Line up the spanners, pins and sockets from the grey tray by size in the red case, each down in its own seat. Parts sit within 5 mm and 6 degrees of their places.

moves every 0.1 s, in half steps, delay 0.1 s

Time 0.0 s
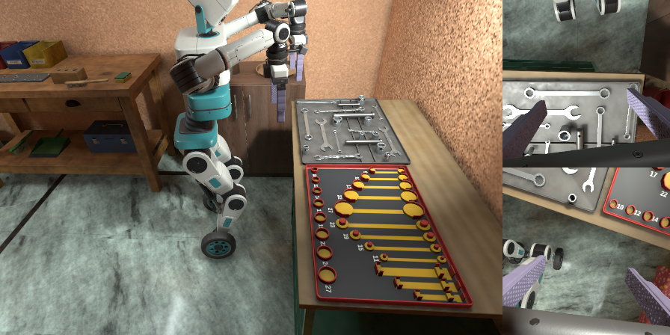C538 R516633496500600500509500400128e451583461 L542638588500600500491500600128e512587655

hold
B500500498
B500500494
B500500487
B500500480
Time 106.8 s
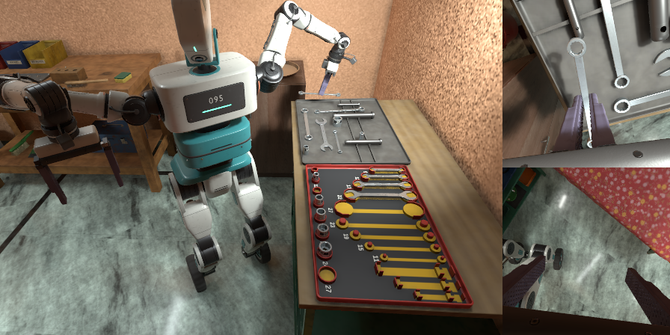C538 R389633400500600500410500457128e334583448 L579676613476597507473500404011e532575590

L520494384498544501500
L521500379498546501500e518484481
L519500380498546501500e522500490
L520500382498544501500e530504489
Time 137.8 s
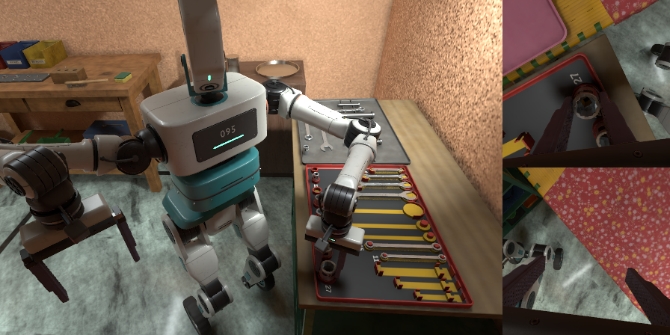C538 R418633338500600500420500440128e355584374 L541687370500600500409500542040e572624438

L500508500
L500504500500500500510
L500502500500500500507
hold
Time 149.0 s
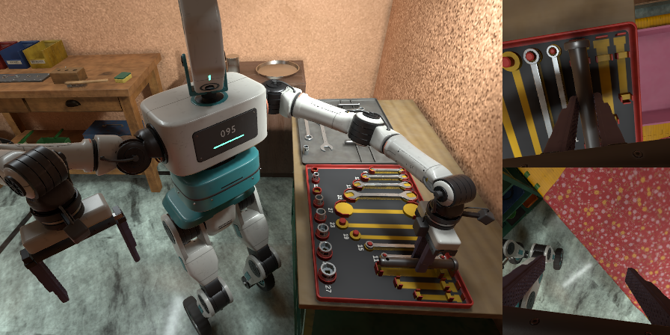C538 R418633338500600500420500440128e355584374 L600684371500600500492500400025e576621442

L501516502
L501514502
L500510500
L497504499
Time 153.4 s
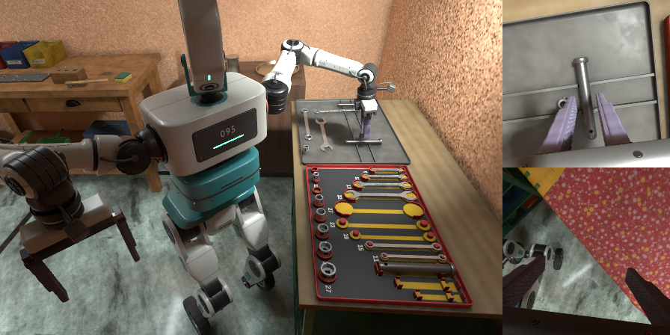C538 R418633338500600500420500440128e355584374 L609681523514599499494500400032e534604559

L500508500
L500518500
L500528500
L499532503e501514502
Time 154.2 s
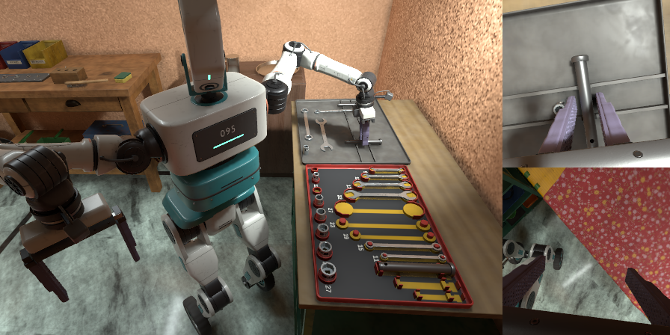C538 R418633338500600500420500440128e355584374 L609690524514599499494500400032e535606559

hold
hold
hold
hold
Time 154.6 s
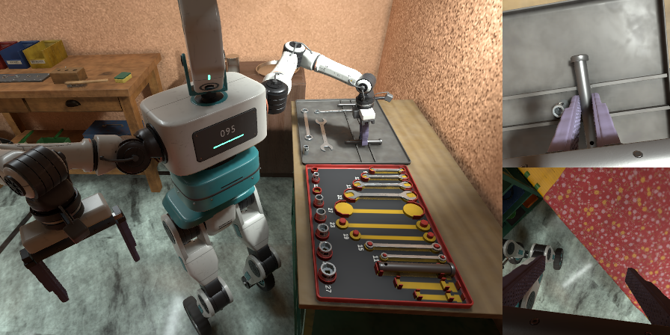C538 R418633338500600500420500440128e355584374 L609691524514599499494500400018e535606559

hold
L500498500
L500492500
L500482500
L499464498
L498452496
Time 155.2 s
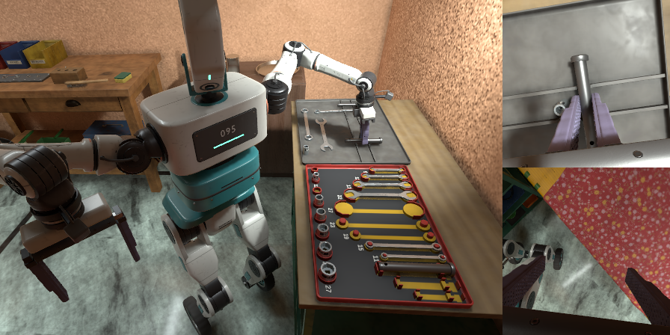C538 R418633338500600500420500440128e355584374 L609688524514599499494500400019e535605559

L499442483
L499440463e511494495
L498452426e534500487
L497468394e553504481
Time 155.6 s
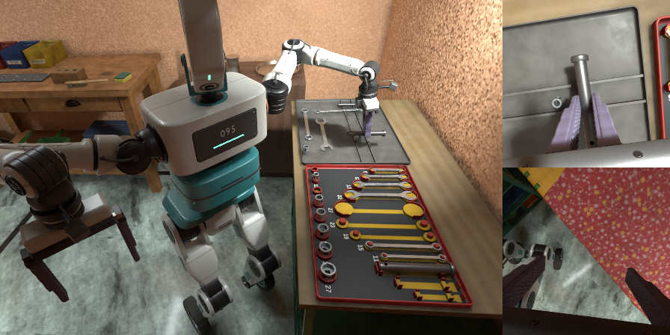C538 R418633338500600500420500440128e355584374 L609676518514599499494500400019e535603558

L495484380500502500500e567506473
L496492377e579510461
L496498377e584518452
L496498377
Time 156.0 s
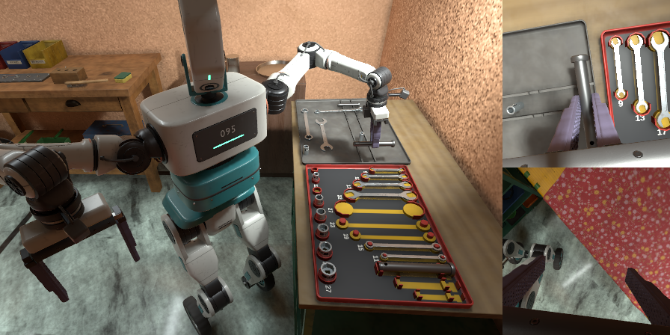C538 R418633338500600500420500440128e355584374 L608673492513599500493501400019e550605552

L496498377
L495498375
L496498377
L496498377
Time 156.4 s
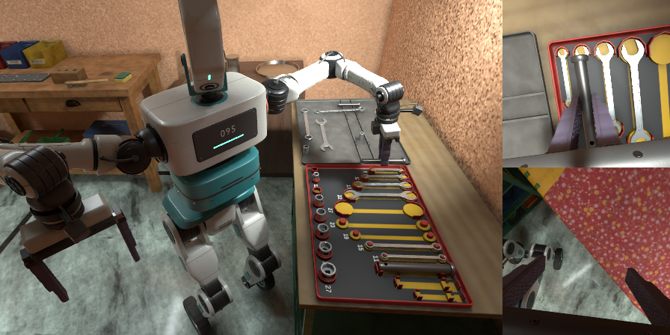C538 R418633338500600500420500440128e355584374 L607673464513599500493501400019e569610537

L496498377
L493498376499502498500
L493496376
L495496375e532516385
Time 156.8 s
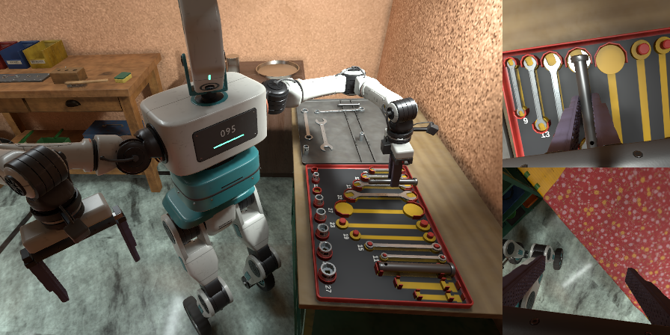C538 R418633338500600500420500440128e355584374 L607674438514599500493501400019e583617514

L496498377e521510385
L496498377e512504383
L496498377e501504379
L495496375497502499500e491500381
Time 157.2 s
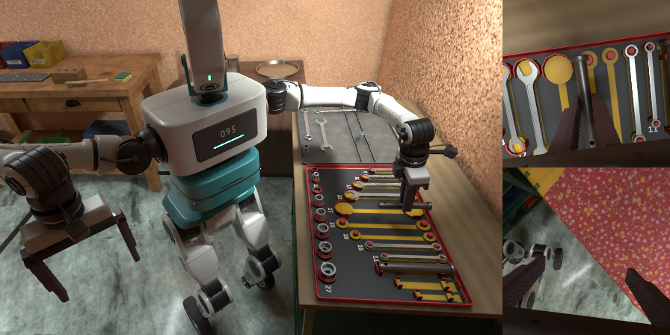C538 R418633338500600500420500440128e355584374 L606673411514599500493501400019e589619488

L495498375
L496498377
L496500377
L495506380
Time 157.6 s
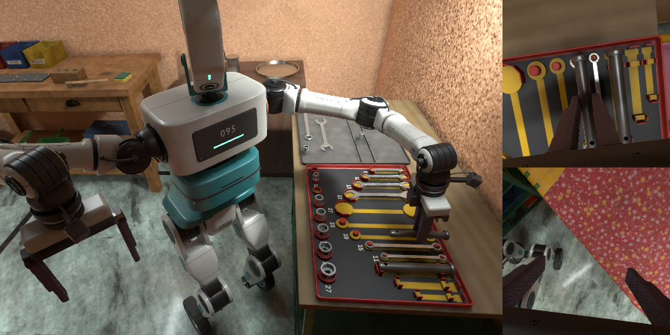C538 R418633338500600500420500440128e355583374 L605673387513599500492501400019e585619460

L498518396
L499530413
L502536445
L503536477
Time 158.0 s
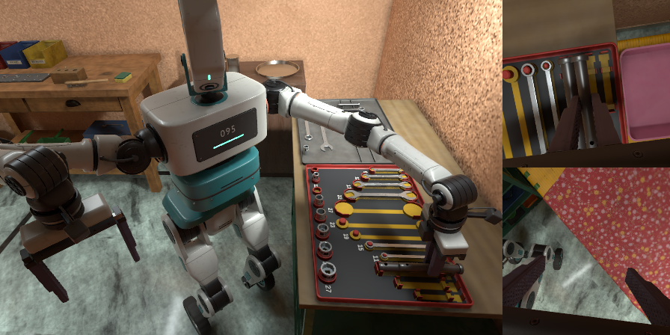C538 R418633338500600500420500440128e355583374 L604679362513599499492501400019e571617435

L505524496
hold
hold
hold
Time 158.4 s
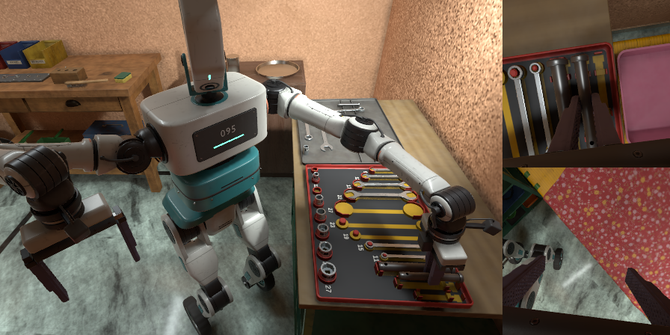C538 R418633338500600500420500440128e355584374 L604683361514599499492500400019e568619432

L502504499
L502510499
L500516500
L500518500
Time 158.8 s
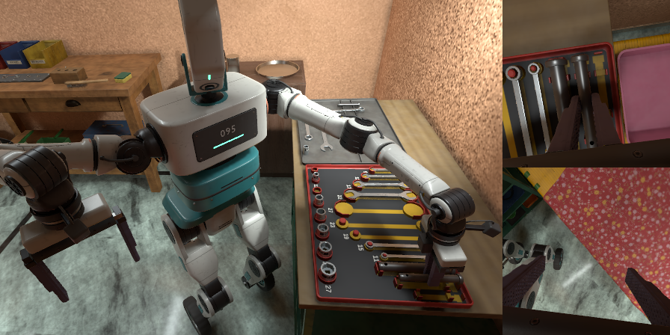C538 R418633338500600500420500440128e355584374 L605685361514599499492500400019e567619431

L500518500
L500514500
L500508500
L500504500500500500510
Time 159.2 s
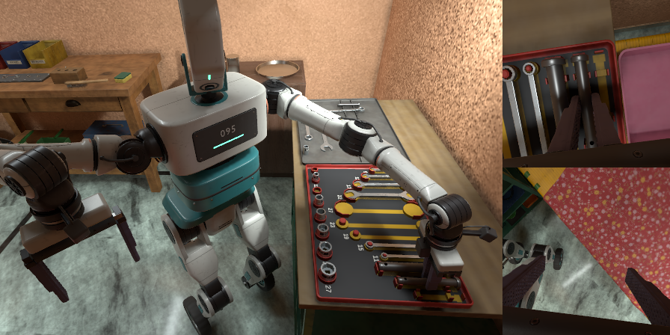C538 R418633338500600500420500440128e355584374 L605689361514599499492500400019e567621431

L498500501500500500507
hold
hold
hold
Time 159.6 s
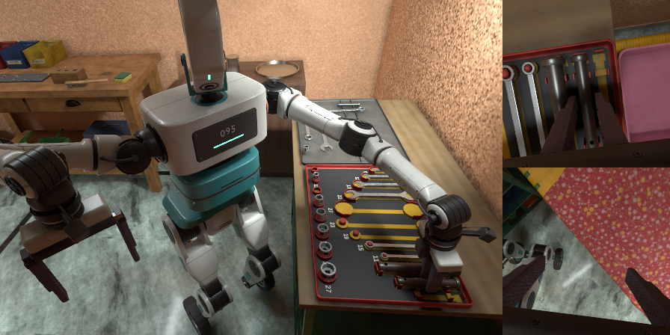C538 R418633338500600500420500440128e355584374 L604689361514599499492500400027e567621431

L500494500
L500482500
L500466500
L502454504
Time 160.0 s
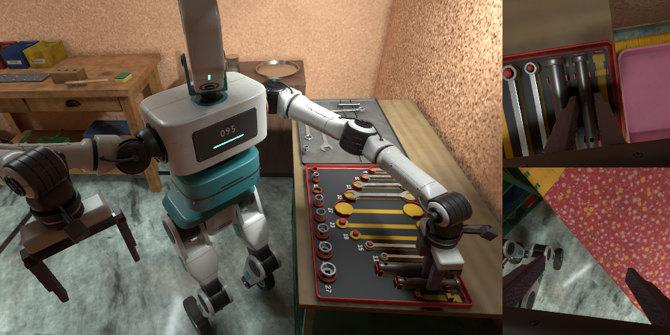C538 R418633338500600500420500440128e355584374 L605687361514599499492500400026e567621431

L500448520
L499450542
L502462574
L501474600501500502500
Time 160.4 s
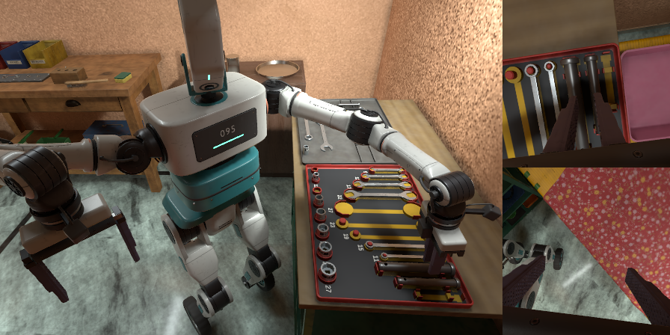C538 R418633338500600500420500440128e355584374 L604677365514599499492500400026e573617438

L499488616502500504500
L500496623
L499502625
L500502627502500504500
